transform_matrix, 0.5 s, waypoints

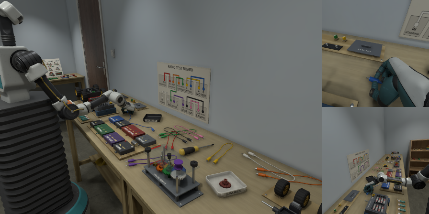R 587 -280 -4, 19 47 -86, 92 -38 0, 0, tips 18 35 106, 19 57 108, 6 44 69, -10 40 61, -21 40 55. Base. Camera -439 -1449 533, 74 60 -31, 63 -78 -3
matrix: 0.328 0.924 0.195 0.587 0.797 -0.382 0.468 -0.280 0.507 0.001 -0.862 -0.004; gripper: 0.000; thumb: 0.018 0.035 0.106; index: 0.019 0.057 0.108; middle: 0.006 0.044 0.069; ring: -0.010 0.040 0.061; little: -0.021 0.040 0.055
base: 0.000 0.000 0.000

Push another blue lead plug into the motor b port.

matrix: 0.330 0.924 0.191 0.588 0.797 -0.381 0.469 -0.280 0.506 -0.003 -0.862 0.013; thumb: 0.020 0.054 0.095; index: 0.023 0.039 0.096; middle: 0.006 0.044 0.063; ring: -0.010 0.041 0.057; little: -0.021 0.041 0.051
